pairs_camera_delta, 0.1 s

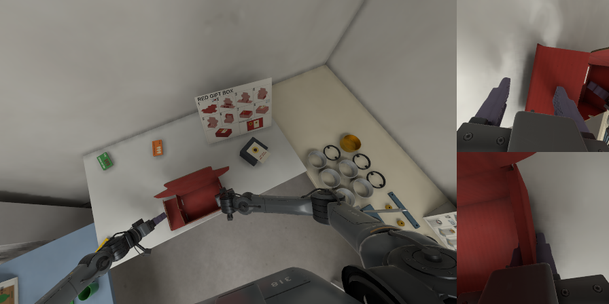R -27 222 923, -14 2 99, 92 -36 14, 13. L -336 323 829, 39 -19 90, 75 -50 -43, 66. Base. Camera 966, 0 -36 -93

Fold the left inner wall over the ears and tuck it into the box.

R: position x=-2 y=+2 z=+1 rotation rx=+0.7 ry=-0.3 rz=+0.1 grip=-7 | L: position x=+34 y=-18 z=-9 rotation rx=+1.5 ry=+1.2 rz=-1.0 grip=+1 | base forward=+0 left=+0 turn_left=+0.0
